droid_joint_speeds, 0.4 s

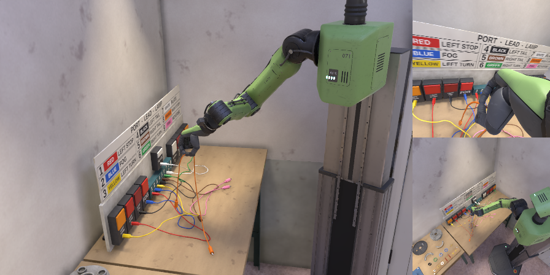R joints -8 43 121 -103 111, 399 -434 285, 32 -6 -95, -8 -100 4, 0, tips 17 39 107, 20 50 108, 6 45 63, -10 43 56. Torso joints 937. Base. Camera 1233 495 877, -66 -65 -39, -69 73 -4

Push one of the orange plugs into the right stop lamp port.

[-0.01, 0.02, 0.02, 0.00, 0.00, 0.99, 0.000, 0.000, 0.000, 0.000, 0.000, 0.000, 0.000, 0.000, 0.000, 0.000, 0.000, 0.000, 0.000, 0.000, 0.000, 0.000]
